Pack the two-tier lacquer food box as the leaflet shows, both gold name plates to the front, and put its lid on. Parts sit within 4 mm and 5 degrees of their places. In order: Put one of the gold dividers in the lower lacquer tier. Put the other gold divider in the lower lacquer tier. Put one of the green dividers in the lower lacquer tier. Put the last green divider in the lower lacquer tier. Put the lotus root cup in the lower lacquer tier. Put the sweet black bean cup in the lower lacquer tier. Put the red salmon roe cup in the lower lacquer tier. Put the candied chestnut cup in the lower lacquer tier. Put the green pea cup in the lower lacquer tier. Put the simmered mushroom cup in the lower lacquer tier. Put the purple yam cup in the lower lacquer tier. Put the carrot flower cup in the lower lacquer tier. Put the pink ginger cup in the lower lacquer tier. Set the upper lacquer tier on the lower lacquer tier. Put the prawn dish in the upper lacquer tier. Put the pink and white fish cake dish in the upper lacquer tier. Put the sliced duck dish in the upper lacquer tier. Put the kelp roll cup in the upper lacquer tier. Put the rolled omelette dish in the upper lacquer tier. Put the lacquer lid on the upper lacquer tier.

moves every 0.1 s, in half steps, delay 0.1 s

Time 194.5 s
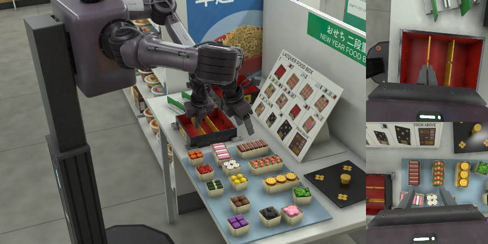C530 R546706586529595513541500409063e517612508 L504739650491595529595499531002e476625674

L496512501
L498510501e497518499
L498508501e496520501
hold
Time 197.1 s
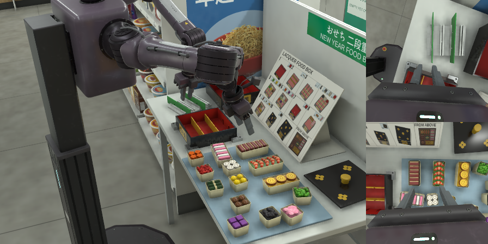C530 R546706586529595513541500409063e517612508 L492719682484595525584500555024e460608704

L468488579500490500500
L477490560
L486494536
hold
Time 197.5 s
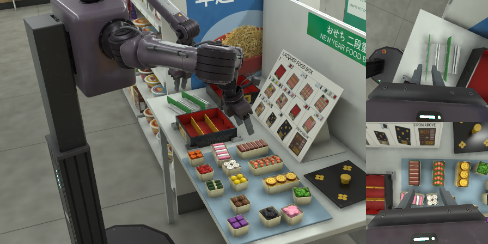C530 R546706586530595513541500409063e517612508 L487717696483596524581500558024e451605712

L496498501
hold
hold
L495518506
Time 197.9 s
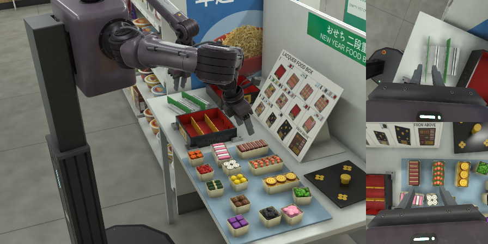C530 R546706586529595513541500409063e517612508 L486717696483595524581500558024e451605712

L491540511
L488560516e500550506
L487572519e493568513
L485570519e488568510
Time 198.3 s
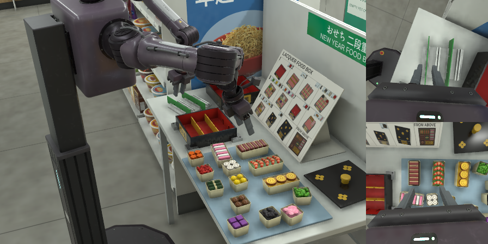C530 R546706586529595513541500409063e517612508 L485730699482595524581500558024e451615713

L486558517e489560505
L489544512e490548503
L492532507e496534499
L495516504
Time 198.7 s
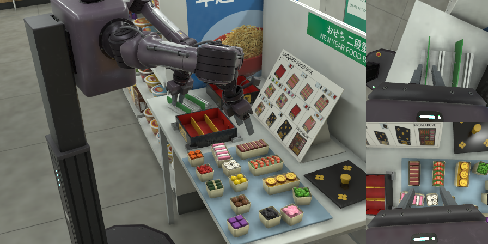C530 R546706586529595513541500409063e517612508 L482741702482595524581500558024e448625714

hold
hold
L498498501500500500476
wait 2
L497500499
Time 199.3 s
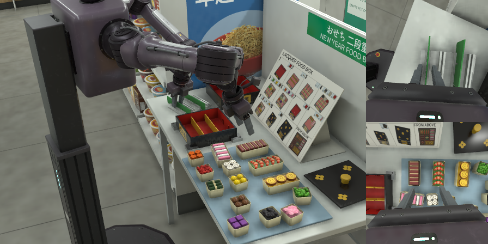C530 R546706586529595513541500409063e517612508 L482741702482595524581500558020e448626714

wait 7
L497500499
hold
hold
L497478499
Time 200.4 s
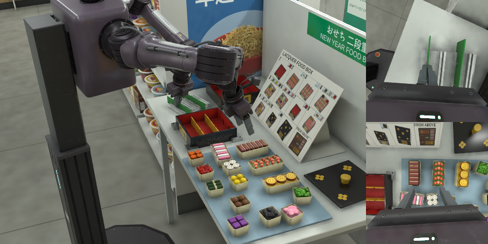C530 R546706586529595513541500409063e517612508 L482741702482595524581500558002e448626714

L497456499
L499434496
L501422491500502500500
L509436482500512500500
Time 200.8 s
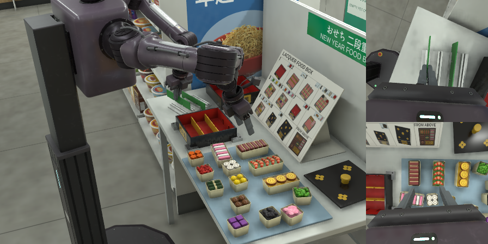C530 R546706586529595513541500409063e517612508 L483728701483596524582500558002e445619717

L516460472500524500500
L520480464501532502500e531482478
L522492464500534500500
L520496464500536500500
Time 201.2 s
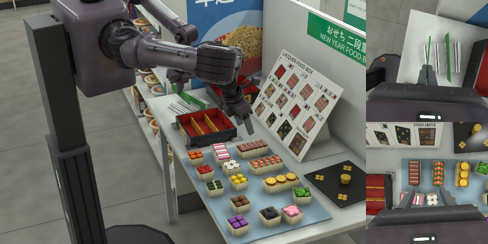C530 R546706586529595513541500409063e517612508 L488722693488595527592500538002e450614714

L518498465500536500500
L519500467500534500500
L518500465500534500500
L518500465499536498500
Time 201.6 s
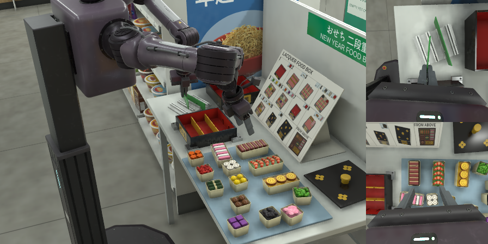C530 R546706586529595513541500409063e517612508 L492722686496595530599501512002e455614709

L520498464499536498500
L520498464500534500500
L520500464500534500500
L518500465500534500500
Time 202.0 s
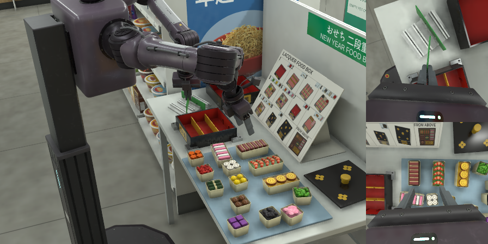C530 R546706586529595513541500409063e517612508 L498722678504595530599501484002e459614705

L518498465500536500500e517492480
L518498465499536498500e520490477
L520498462499534498500
L520498462500534500500
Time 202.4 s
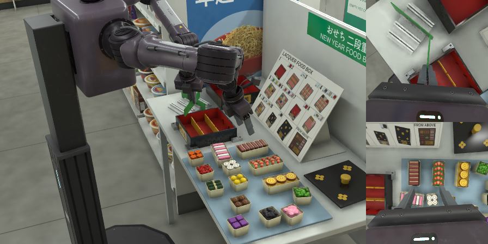C530 R546706586529595513541500409063e517612508 L502722669512595528591500458002e463612701

L518498465500536500500
L518500465500536500500
L518500463500534500500
L520498462497534499500
